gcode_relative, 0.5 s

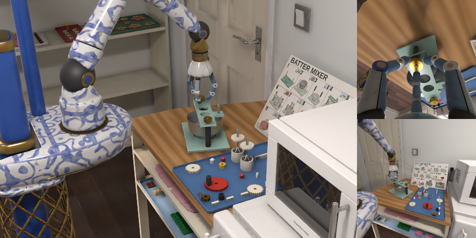R 519 57 925, 0 -1 -100, 34 -94 1, 37, tips 0 -26 147, 23 13 146, -23 14 147. Base. Camera -266 -1564 1753, 35 82 -45, 91 -41 -4

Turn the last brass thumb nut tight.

G91 G1 X0.2 Y0.5 Z-0.6 A0.3 B0.4 C59.8 S36.7
